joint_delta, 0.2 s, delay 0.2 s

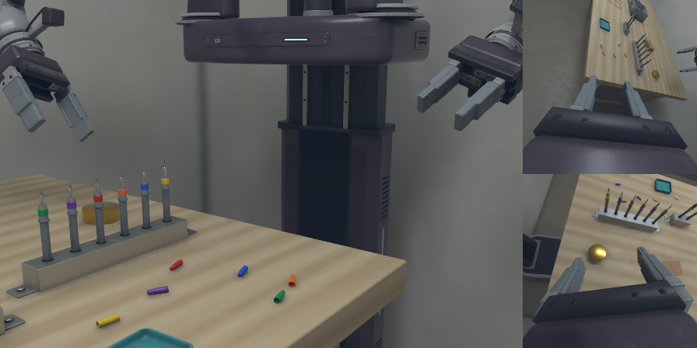R joints 15 52 10 99 63 49 1, 467 -140 141, 7 68 -73, 94 20 28, 94. L joints 88 -1 86 86 -116 -64 -148, 246 348 172, 79 -35 -50, -20 -92 33, 46. Torso joints 803. Camera 982 553 251, -81 -54 -22, -55 83 -1

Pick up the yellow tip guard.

R500479550466497502504500 L301483487657923559511488 T503
